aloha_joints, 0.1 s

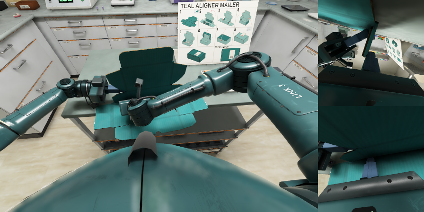R joints 80 9 -110 106 19 -74 108, 472 79 898, 75 26 -61, 23 -97 -12, 0. L joints 44 44 -54 80 143 -60 88, 498 104 950, 3 -99 -14, 100 3 1, 0. Torso joints 404. Base. Head -5 52. Camera 103 -7 1324, 61 -5 -79, -9 -100 0
[0.761, 0.767, -0.949, 1.401, 2.498, -1.051, 1.533, 0.00, 1.397, 0.153, -1.914, 1.849, 0.337, -1.286, 1.889, 0.00, 0.404, 0.000, 0.000, 0.000, -0.089, 0.907]

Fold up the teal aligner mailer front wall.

[0.822, 0.702, -0.956, 1.283, 2.487, -1.111, 1.544, 0.00, 1.384, 0.153, -1.924, 1.831, 0.356, -1.267, 1.882, 0.00, 0.403, 0.000, 0.000, 0.000, -0.088, 0.906]
